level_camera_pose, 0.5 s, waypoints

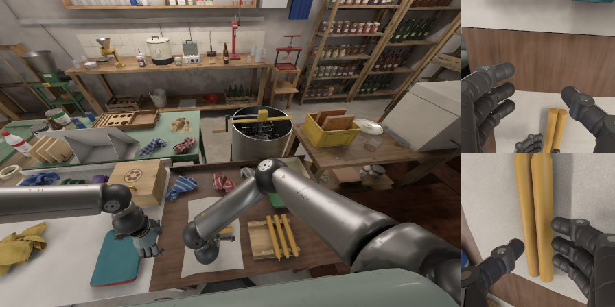R -85 762 222, -5 88 47, 10 47 -88, 28, tips 0 -24 145, 23 22 147, 0 22 147, -23 22 146. L -291 682 166, 0 100 0, -10 0 99, 49, tips 0 34 145, 23 -33 147, 0 -33 147, -23 -33 147. Base. Camera 816, 0 73 69, 100 0 0
R479691305495588547510547412028t500500500i500500500m500500500r500500500 L427671292500600500490500599049t500500500i500500500m500500500r500500500 B500500500

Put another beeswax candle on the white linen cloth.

R491686306504591540483540410028 L427671292500600500490500599050t500501500 B501500500
